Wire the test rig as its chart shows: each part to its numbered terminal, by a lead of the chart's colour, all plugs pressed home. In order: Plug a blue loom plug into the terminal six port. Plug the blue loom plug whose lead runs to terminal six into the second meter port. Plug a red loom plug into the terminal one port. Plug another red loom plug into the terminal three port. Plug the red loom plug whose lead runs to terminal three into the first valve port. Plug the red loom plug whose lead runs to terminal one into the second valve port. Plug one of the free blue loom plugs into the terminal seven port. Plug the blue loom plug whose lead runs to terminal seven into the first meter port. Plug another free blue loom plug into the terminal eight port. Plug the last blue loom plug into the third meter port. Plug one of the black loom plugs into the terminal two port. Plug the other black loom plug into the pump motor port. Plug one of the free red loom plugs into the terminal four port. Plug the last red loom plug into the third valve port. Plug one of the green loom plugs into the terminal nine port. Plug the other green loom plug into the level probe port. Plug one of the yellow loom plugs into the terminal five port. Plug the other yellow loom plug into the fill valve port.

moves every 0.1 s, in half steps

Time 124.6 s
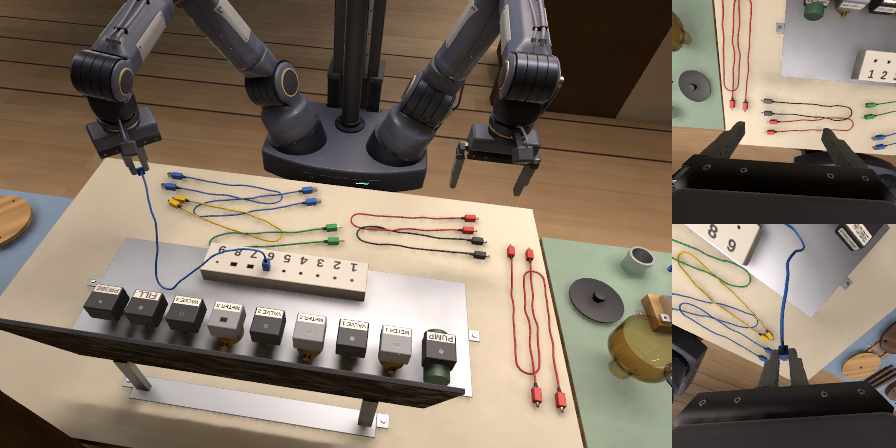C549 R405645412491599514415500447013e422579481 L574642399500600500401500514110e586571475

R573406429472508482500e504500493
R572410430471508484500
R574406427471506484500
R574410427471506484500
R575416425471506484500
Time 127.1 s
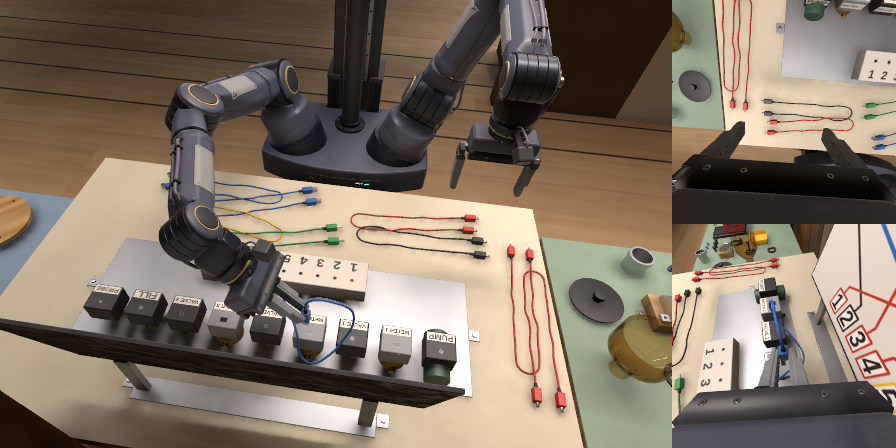C549 R490664341569571485479500402013e433623428 L574642399500600500401500514110e587571475

R511552509501482501500
R507530507501490501500
R503512506
R501506504499498501500
hold
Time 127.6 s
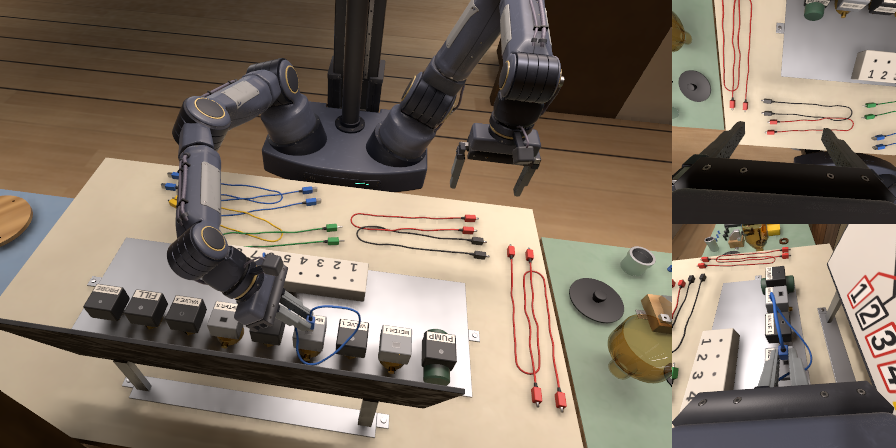C549 R491670342569571490486500401013e436628425 L574642399500600500401500514110e587571475

R499502501500498500500
hold
hold
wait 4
R498498504
hold
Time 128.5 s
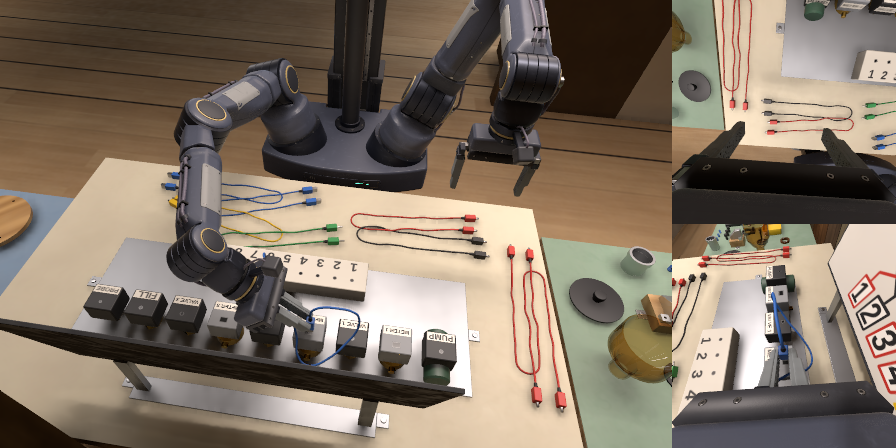C549 R491671342569571491487500401013e437629425 L574642399500600500401500514110e587571475

hold
hold
hold
R496500504
R494504503
R496508504
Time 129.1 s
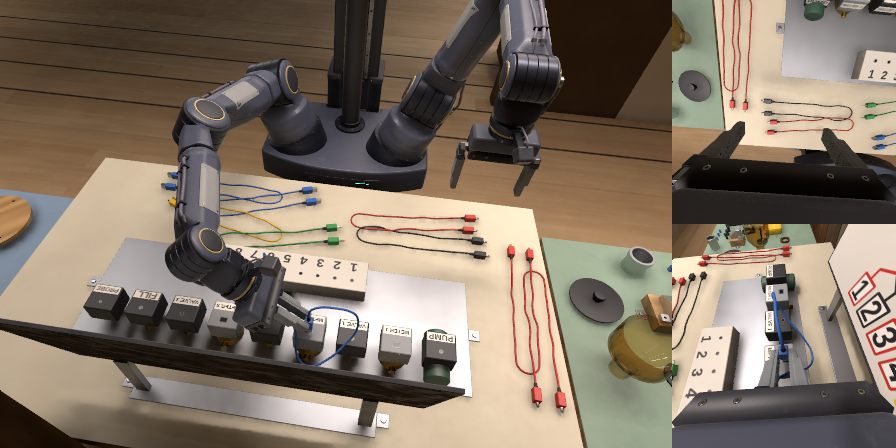C549 R490671342570571491487500401013e436629425 L574642399500600500401500514110e587571475

R500510503
R500510503
R499510501
R497512503
R498514504
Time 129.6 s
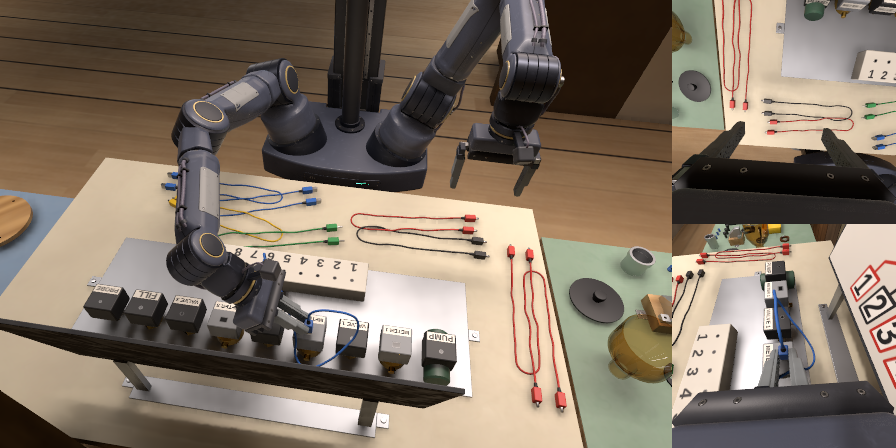C549 R490673342570571490486500401013e435630425 L574642399500600500401500514110e587571475

R498516504
R500516503
R500518503
R500522503
R500526503
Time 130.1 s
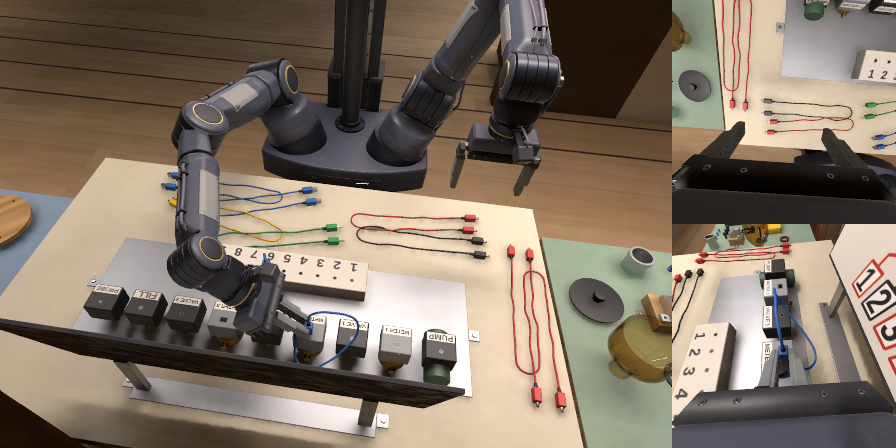C549 R490676342571570490486500401013e435631425 L574642399500600500401500514110e586571475

R500526503
R498526504
R501532504501500504500
R501536504
R500500500501500501500
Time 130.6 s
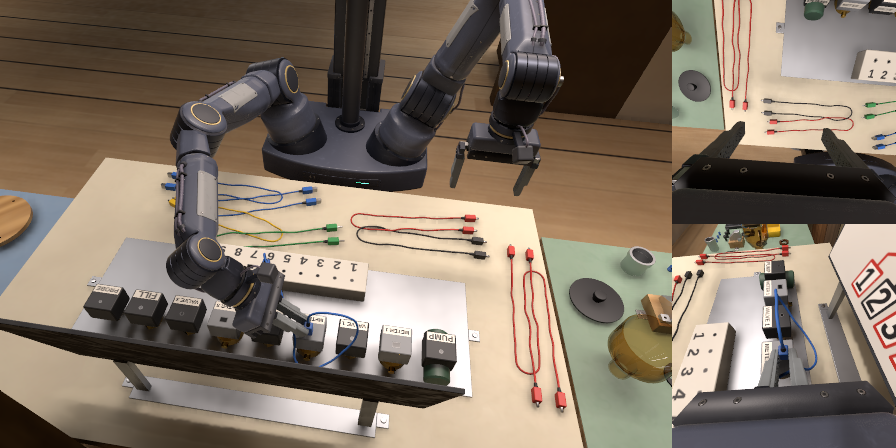C549 R490676342572569489486499401013e434632425 L574642399500600500401500514110e586571475

R500500503501500504500
R500500503501500504500
hold
hold
hold
R500500503500500503518
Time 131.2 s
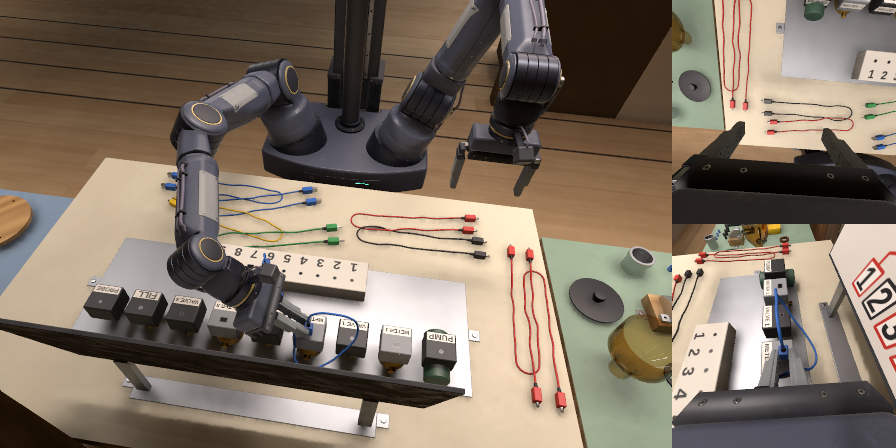C549 R490676342571570490486500401013e434631425 L574642399500600500401500514110e587571475

hold
hold
R500502503501500501500
hold
R501498504
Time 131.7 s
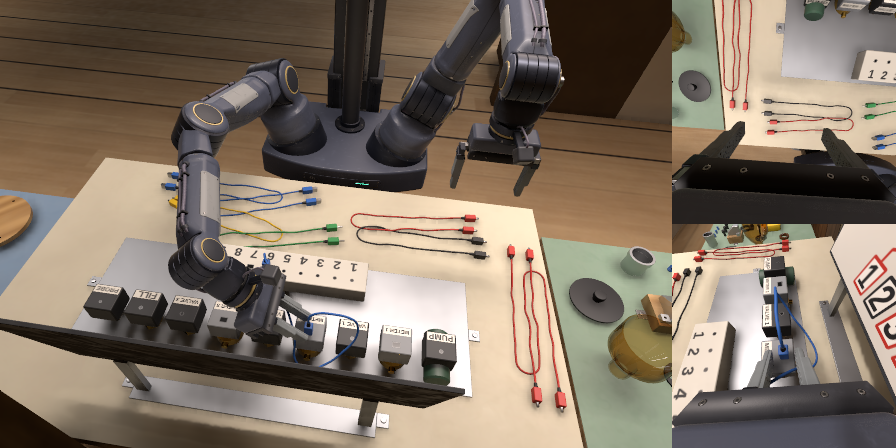C549 R490676342570571490486500401031e435631425 L574642399500600500401500514110e587571475

R498494504
R491484505500500506500
R486470508500500511500
R483452514502500523500
R482442522505500534500
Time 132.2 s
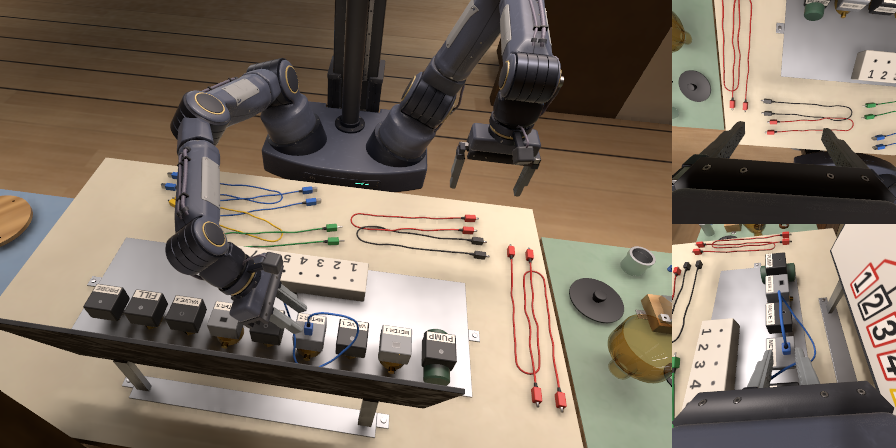C549 R487669344561579491486500401031e436626426 L574642399500600500401500514110e587571475

R488430534507500548500
R494432541508500555500
R500440541508498555500
R503454535508500550500
R503468527506500538500
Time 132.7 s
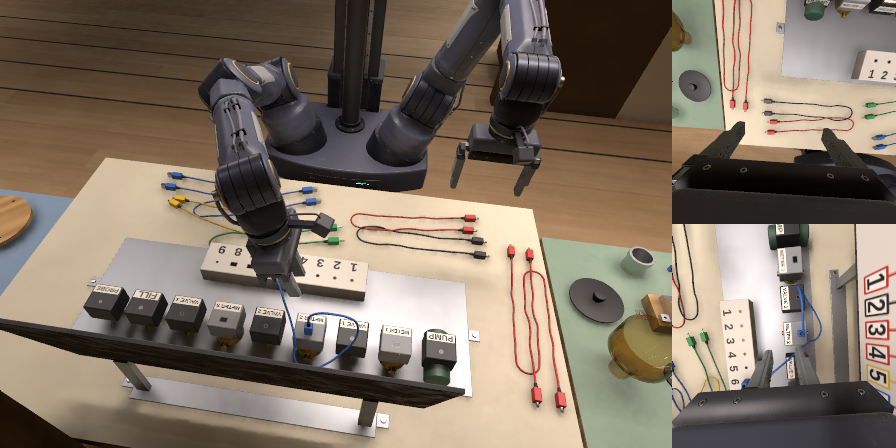C549 R486655352525597496486500401031e452610429 L574642399500600500401500514110e587571475

R501478518503500524500
R500490511502500511500
hold
hold
hold
B499501500
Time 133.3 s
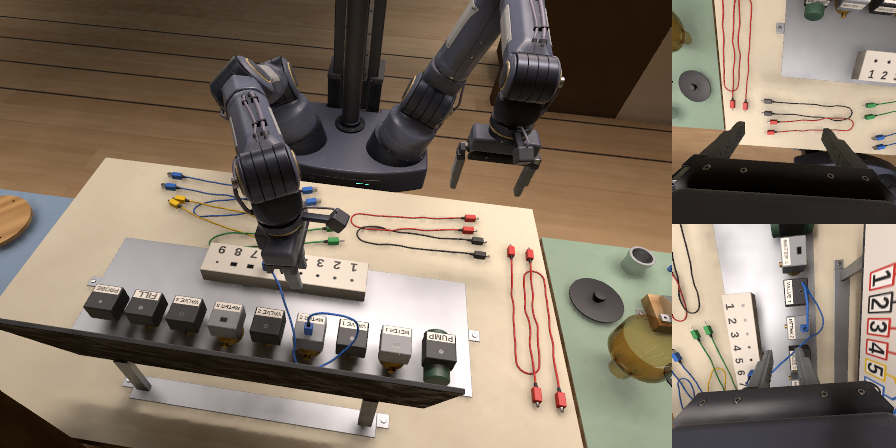C549 R487653354513599498486500401031e458609429 L574642399500600500401500514110e586571475

B496509500
B490522499
B483537498
B478547498
B476552499
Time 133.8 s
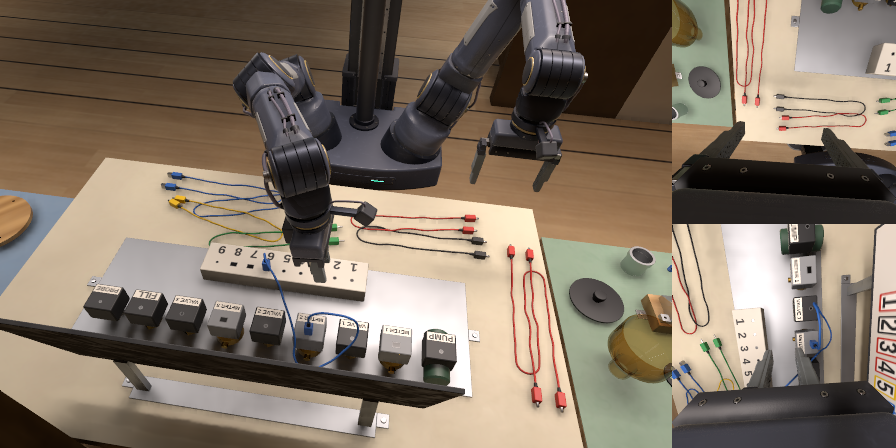C549 R497653357514599498486500401031e471609434 L584642402500600500401500515110e601571480

B477550499
B480545499
R496500501 B485533499
B492517499
hold
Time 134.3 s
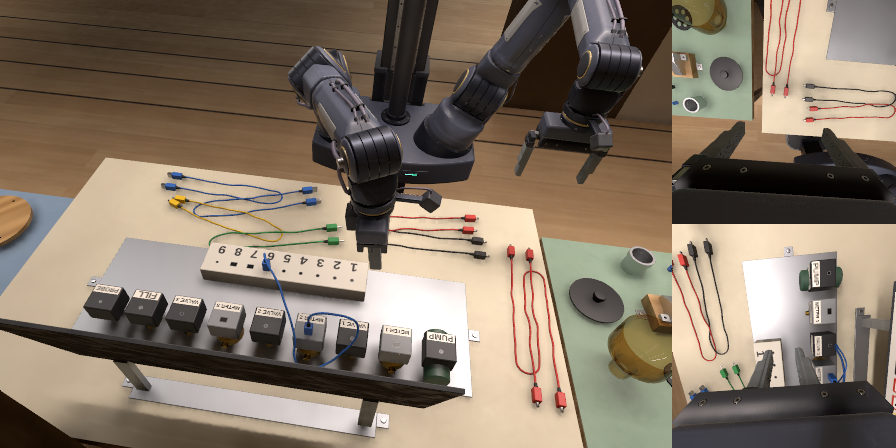C549 R521653365513599498486500401031e492609440 L608642409500600500401499515110e621571485

hold
hold
hold
hold
hold
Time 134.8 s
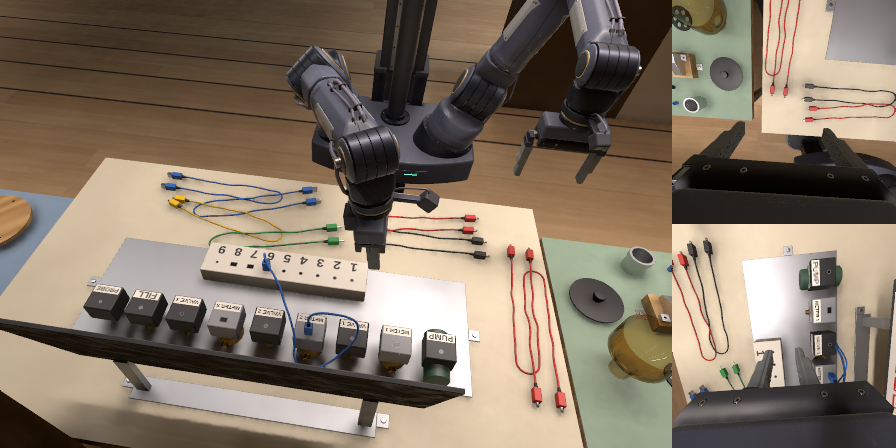C549 R520653364513599498486500401031e492609440 L608642409500600500401500515110e621571485

hold
R488492514500506500500 L499502496501506499494
R478486526500512500500 L499504487504516499489
R458474545500522503500 L497510476507530499500
R444468561501532504500 L495516466509540497491
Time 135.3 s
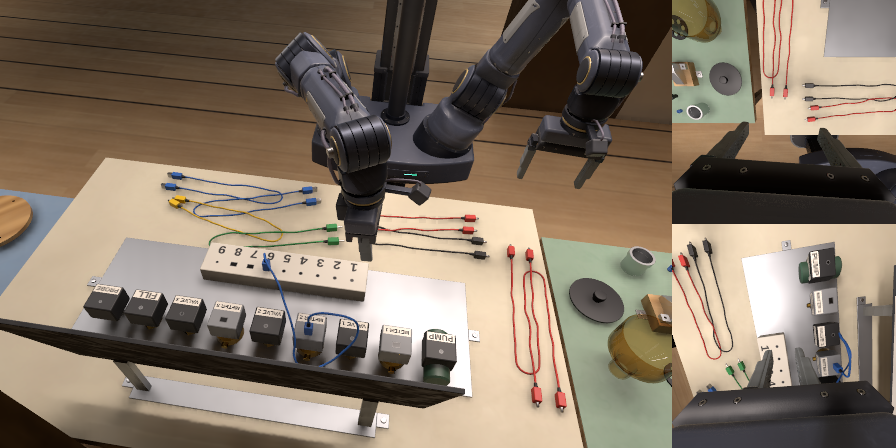C549 R516650369512599497477500403031e485603445 L608643406501600503403500526099e619572481

R427464577501544504500 L497520453511550495500
R417466589503552503500 L497522445512560492495
R412470596504560504500 L496524440512564492500
R416478595504562504500 L495524442510562490494
R416482595504566504500 L496526440510562488500
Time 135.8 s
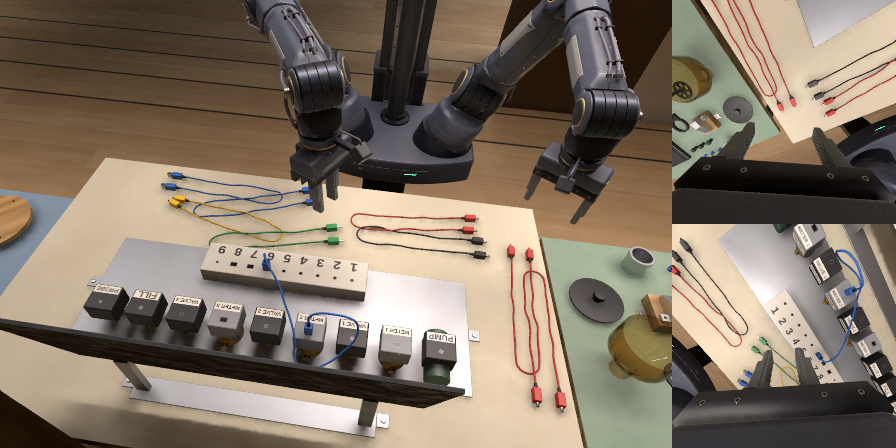C549 R495643391506600494435500424031e469584469 L607649392511599511428500570081e613577461

R416484595506566503500 L495526439509564486494
R415484596506566503500 L493526438507566488500
R416484592507566502500 L493524438505564487495
R418484591507566502500 L495524439502562484500
R421486588507564502500 L492524439501562483494
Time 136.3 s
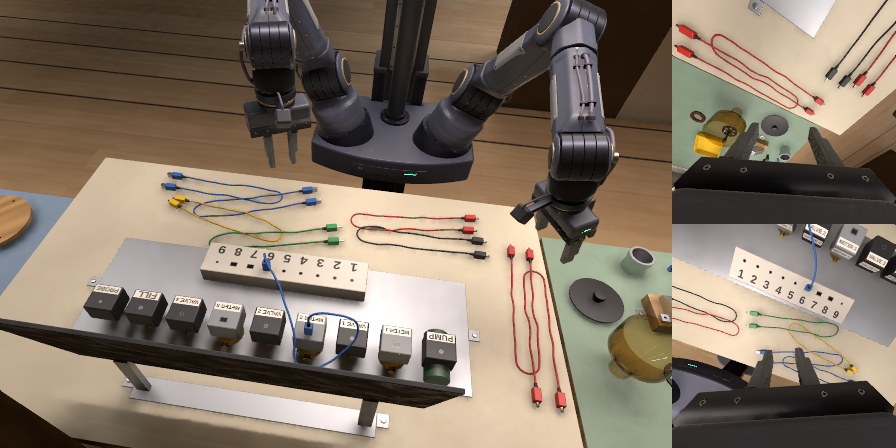C549 R474639414501600496404500473031e464575494 L605656375528596507477499597070e607586446

R427486583507560502500 L492526439499564484500
R438488569506550500500 L493524438499564484494
R456490550503534500500 L493524438496564484500
R469494534503524500500 L491526437493566484495
R485496517 L491524440492564486500
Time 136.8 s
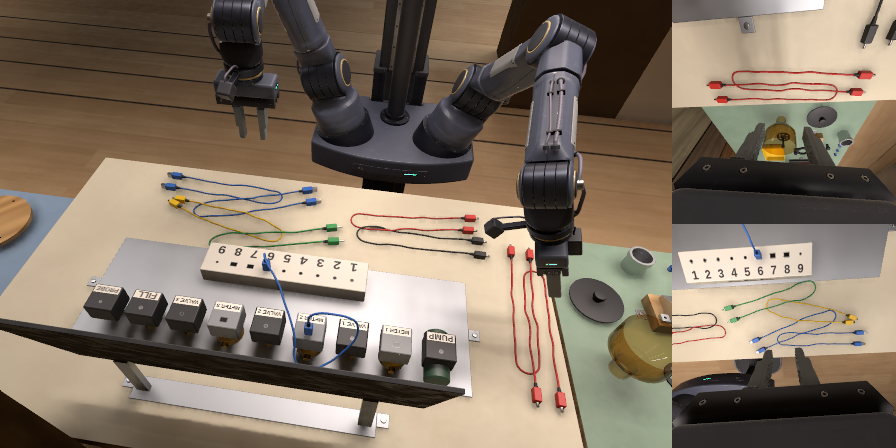C549 R459637429500600499401501513031e465572508 L603663359540591486534499594053e603591440

R496498507501504501500 L491524440491562487494
R501498501 L489524439489564488500
L489526439489564488495
L491524440488564490500
L489526442486564491494
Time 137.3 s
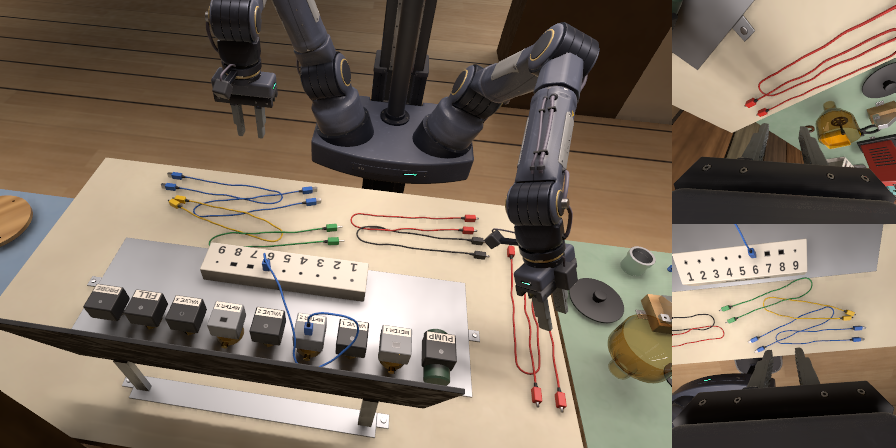C549 R459637430500600500401500515031e465572508 L601669344535585461575499566042e605594437

L490524443483564494500
L489526442485564495494
L490528443483564497500
L490532446483562499500
L492532453484556501500
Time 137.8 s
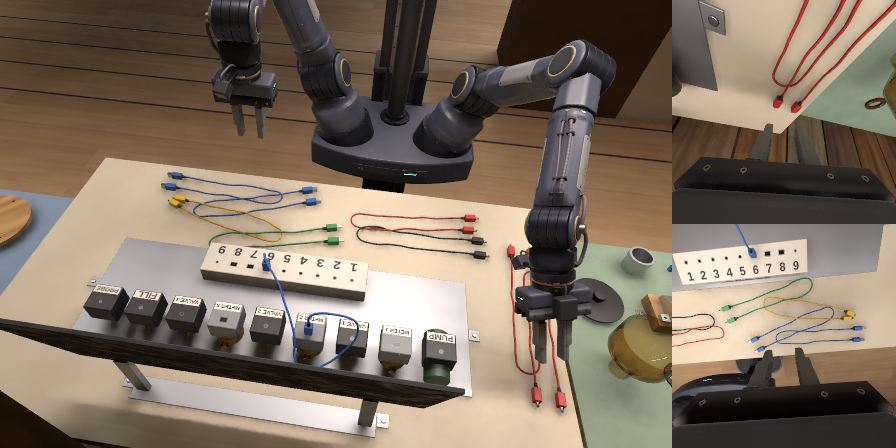C549 R459637430500600500401500514031e465572508 L598677329510577437599499514030e616601434

L494526462487548501500
L497518473491534503500
L499510484494520503500
L499502493496510501500
L499500499496506501500
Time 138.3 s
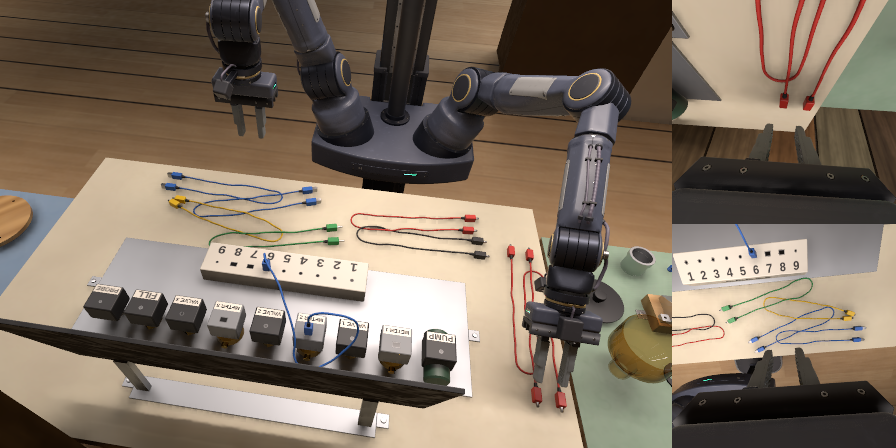C549 R459637430500600500401500514031e465572508 L596682321488571431598499482030e626612431

L500502500
hold
hold
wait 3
L500496503
hold
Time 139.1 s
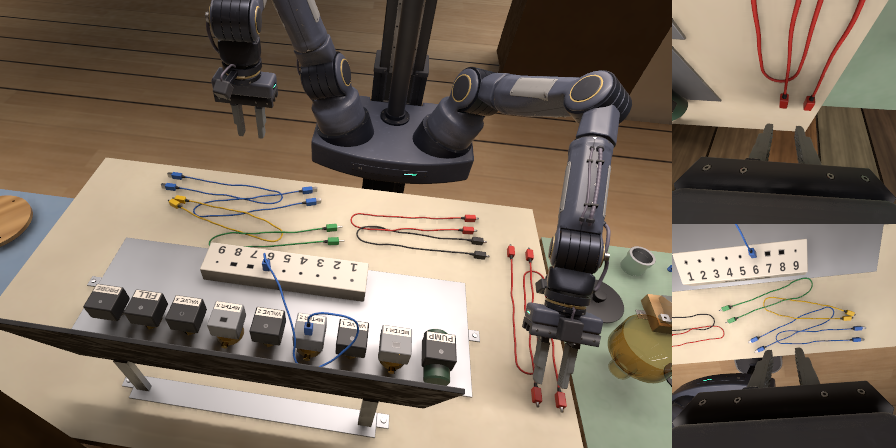C549 R459637430500600500401500514031e465572508 L596683320486570430598500481030e627612431

hold
hold
L499512501
L496526501501502501500
L494544503
L497548503501502499500
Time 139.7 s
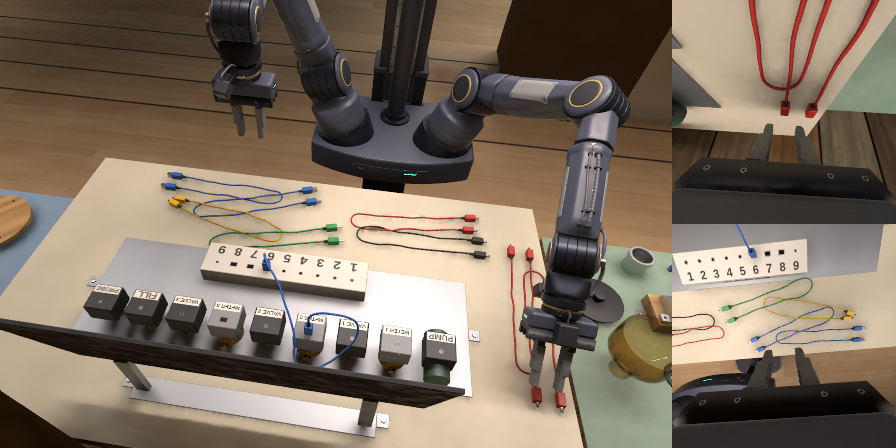C549 R459637430500600500401500514031e465572508 L596687320485571431598501480030e627615429

L497542503
L499524501
L500510503
hold
hold
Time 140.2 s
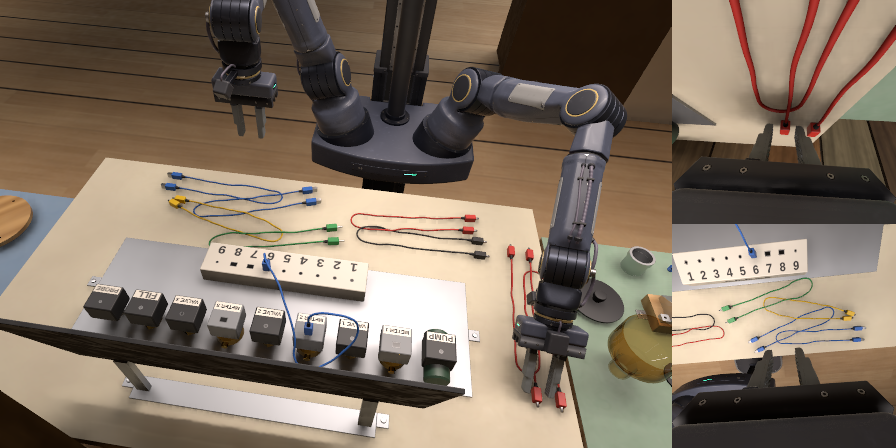C549 R459637430500600500401500514031e465572508 L595694320486571431598500479030e626618428

L501498501500500500469
hold
hold
hold
hold
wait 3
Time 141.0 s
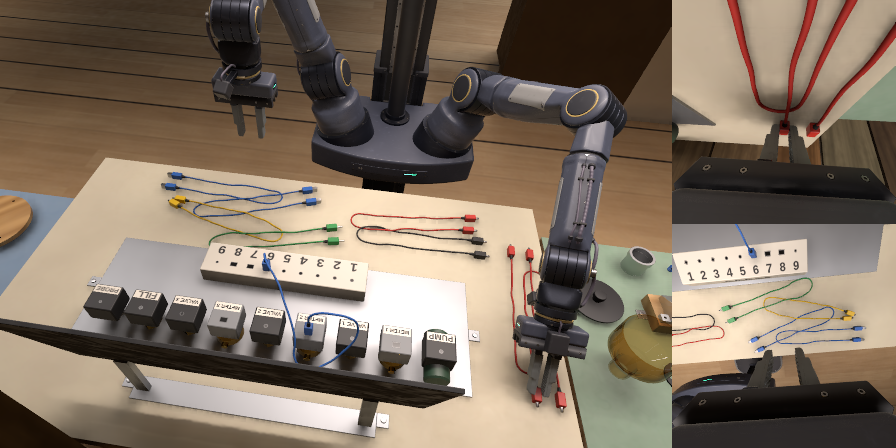C549 R459637430500600500401500514031e465572508 L595694320486571431598500479013e626618428

L501488504503494500500
L504476507507486499500
L507458513513474499500
L511448520518462499500
L516440529524450499500
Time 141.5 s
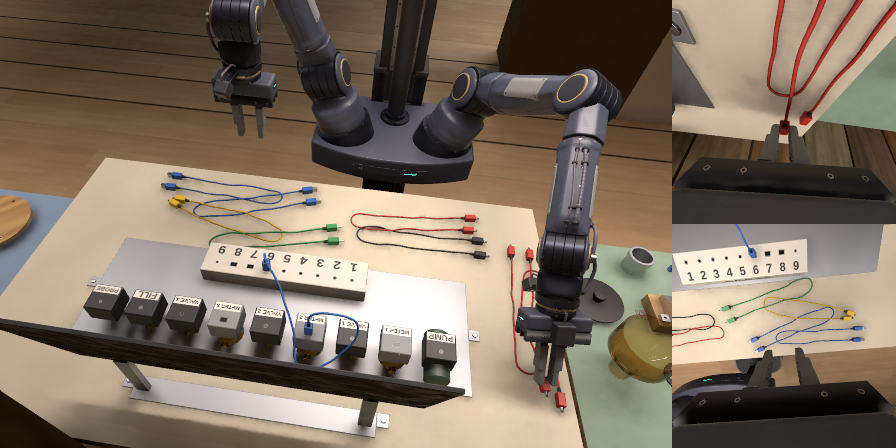C549 R459637430500600500401500514031e465572508 L597687323497577436600501496013e620611429

L520444539527442502500
L525452547527438505500
L529464552527436508500
L531468556525436509500
L531470559525436512500
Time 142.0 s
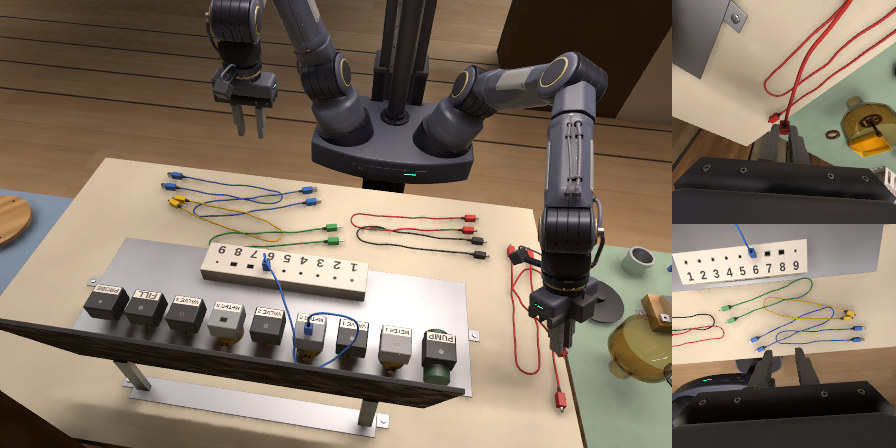C549 R459637430500600500401500514031e465572508 L604675335522590463585501553013e611603431

L531472559522438515500
L531472559519436518500
L531470562518434519500
L529472560516436520500
L528472562513436523500
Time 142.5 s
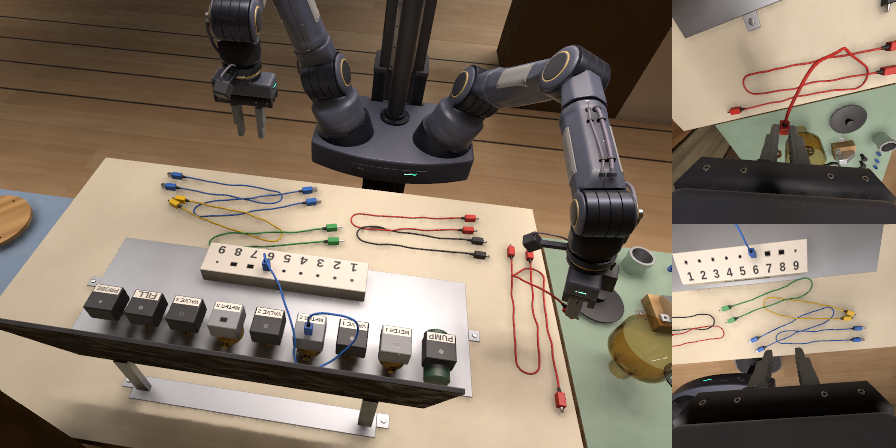C549 R459637430500600500401500514031e465572508 L611668350519598490543501590013e611601433

L525474562511436526500
L516476561508436526500
L504480560505438526500
L488486558501438524500
L474492557499438523500
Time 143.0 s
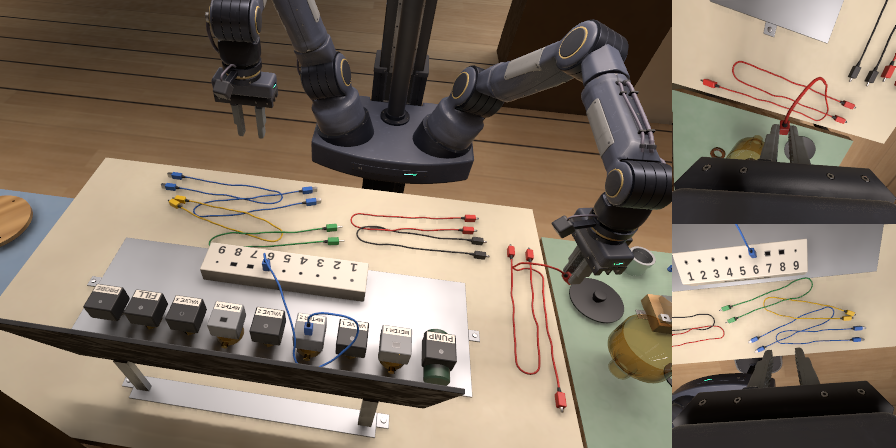C549 R459637430500600500401500514031e465572508 L612663365499600499487501599013e619594442

L459496555498438524500
L445498549495440524500
L425498540491444522500
L404496530488450522500
L385492518487456521500
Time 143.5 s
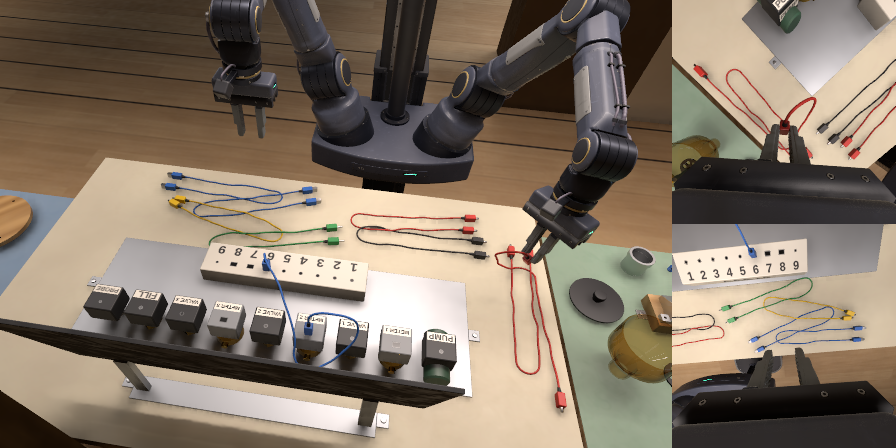C549 R459637430500600500401500514031e465572508 L597663375483598489445500583013e620583455

L370492510484460521500
L360492505482462519500
L357490505482464519500
L357490505481464518500
L360492505480464516500
